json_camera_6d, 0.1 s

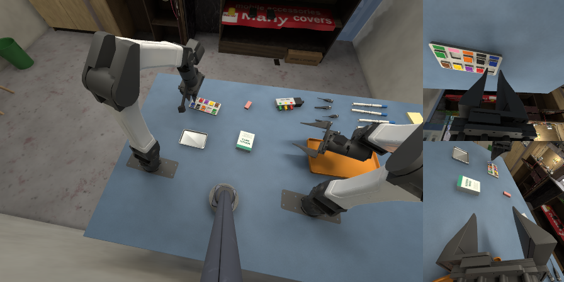R 315 -24 596, -76 -33 57, 26 -94 -21, 75. L -89 -186 755, 9 17 98, -94 -32 14, 23. Camera 1426, 0 -47 -88
{"right": {"position": [0.315, -0.024, 0.596], "rotation": [-0.602, 0.009, -0.799, 0.258, -0.944, -0.205], "gripper": 0.075}, "left": {"position": [-0.089, -0.186, 0.755], "rotation": [-0.338, 0.932, -0.132, -0.937, -0.320, 0.143], "gripper": 0.023}}

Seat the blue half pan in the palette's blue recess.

{"right": {"position": [0.315, -0.024, 0.596], "rotation": [-0.602, 0.009, -0.798, 0.258, -0.944, -0.205], "gripper": 0.075}, "left": {"position": [-0.090, -0.195, 0.732], "rotation": [-0.337, 0.933, -0.126, -0.937, -0.319, 0.145], "gripper": 0.042}}
